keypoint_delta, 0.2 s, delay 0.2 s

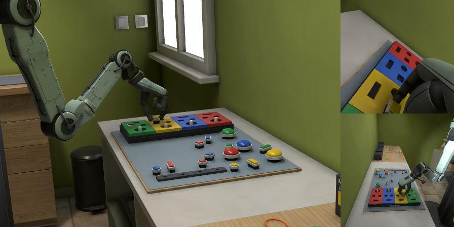R -81 493 1996, 0 100 0, 97 0 23, 10, tips 20 36 148, 21 76 150, 8 54 76, -13 52 67. Base. Camera 572, -1 24 97, 100 5 0

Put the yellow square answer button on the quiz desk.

R500507500510500503490500498t501512497i502488497m500500501r500500500 B500500500
